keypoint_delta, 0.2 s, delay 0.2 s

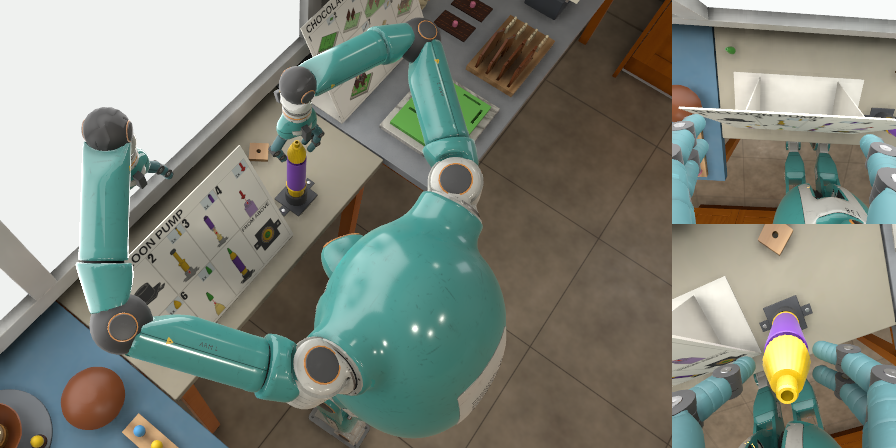R -13 1237 770, -1 100 1, 83 1 56, 48, tips 0 -33 145, 12 32 147, -12 32 146. L -299 1090 557, 0 100 0, 60 0 80, 126, tips 0 75 145, 12 -74 147, -12 -74 147. Base. Camera 1466, 6 90 43, 100 -6 0

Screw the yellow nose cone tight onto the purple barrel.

R502499500550502466449500534t500500500i500500500m500499500 L500500500 B500500500
